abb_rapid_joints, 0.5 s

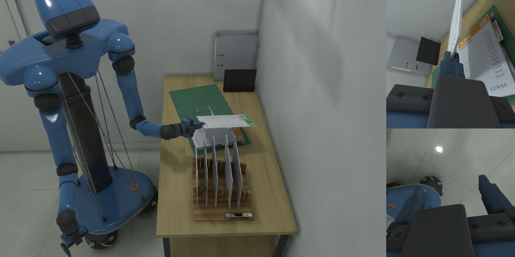R joints 31 14 90 0 -104 -31, 459 -443 713, 0 0 -100, 0 -100 0, 94. L joints -8 6 115 -76 -91 -13, 496 376 960, 24 94 -22, 25 -28 -93, 2. Torso joints 576. Base. Camera 1364 -660 2155, -50 55 -67, 74 67 1
T_ROB_R: MoveAbsJ [30.9,14.2,89.5,0.0,-103.8,-30.9], vmax, fine, tool0;
T_ROB_R: g_MoveTo 94.0;
T_ROB_L: MoveAbsJ [-7.9,5.5,114.7,-75.6,-90.9,-12.6], vmax, fine, tool0;
T_ROB_L: g_MoveTo 2.0;
Set_torso [575.7];
Set_base [0.0,0.0,0.0];

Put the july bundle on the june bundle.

T_ROB_R: MoveAbsJ [31.0,14.2,89.4,0.0,-103.7,-31.0], vmax, fine, tool0;
T_ROB_L: MoveAbsJ [-10.2,-1.4,99.3,-88.9,-93.9,-2.6], vmax, fine, tool0;
T_ROB_L: g_MoveTo 0.0;
Set_base [0.1,-0.1,0.0];
